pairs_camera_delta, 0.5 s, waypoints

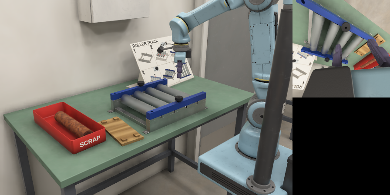R 148 -118 1231, 1 92 39, -17 39 -91, 60. Base. Camera 589, -1 -93 -38

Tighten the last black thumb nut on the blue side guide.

done
